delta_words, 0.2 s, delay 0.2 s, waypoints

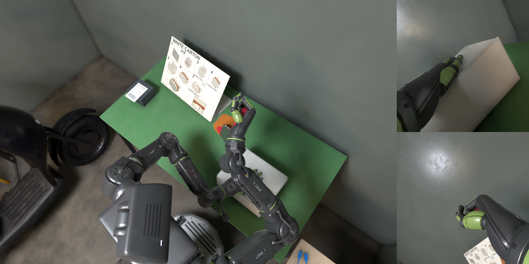R 65 735 512, -42 -22 88, 91 -11 41, 0, tips 37 65 102, 21 42 64, 5 40 64, -10 37 61, -23 35 60. L 127 1235 336, 40 89 21, -79 45 -42, 30, tips 55 -104 75, 27 -143 97, 5 -154 102, -17 -145 97, -39 -122 87. Base. Camera 1311, -6 89 46, 100 7 0

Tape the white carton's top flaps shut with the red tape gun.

R left 60 down 80 away 30 tipleft 1t497507495i501505492m500501496r500505487l500506485 L left 4 down 8 away 1 tipleft 1 close 1t504501501i498503503m499501501r499502503l499499498 B500499500
